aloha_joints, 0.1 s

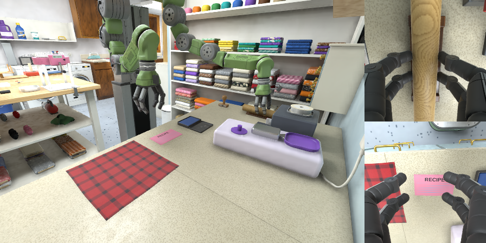R joints 13 -39 70 86 109 161 6, 375 -264 127, 0 0 -100, 0 100 0, 54, tips 18 -35 147, 18 35 147, -18 35 147, -18 -35 147. L joints 10 31 30 27 154 93 -129, 672 294 35, 17 0 -98, -2 -100 0, 33, tips 18 24 146, 18 -25 146, -18 -25 146, -18 25 146. Torso joints 802. Base. Camera 903 -680 358, -59 70 -41, 76 65 1
[0.176, 0.541, 0.520, 0.466, 2.696, 1.616, -2.257, 0.26, 0.018, 0.024, 0.146, 0.018, -0.025, 0.146, -0.018, -0.025, 0.146, -0.018, 0.025, 0.146, 0.223, -0.674, 1.217, 1.505, 1.895, 2.809, 0.101, 0.43, 0.018, -0.035, 0.147, 0.018, 0.035, 0.147, -0.018, 0.035, 0.147, -0.018, -0.035, 0.147, 0.802, 0.000, 0.000, 0.000]

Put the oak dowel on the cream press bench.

[0.177, 0.487, 0.591, 0.493, 2.671, 1.674, -2.281, 0.14, 0.018, 0.007, 0.140, 0.018, -0.001, 0.138, -0.018, -0.001, 0.138, -0.018, 0.002, 0.137, 0.216, -0.681, 1.222, 1.503, 1.904, 2.799, 0.073, 0.43, 0.018, -0.035, 0.147, 0.018, 0.035, 0.147, -0.018, 0.035, 0.147, -0.018, -0.035, 0.147, 0.802, 0.000, 0.000, 0.000]
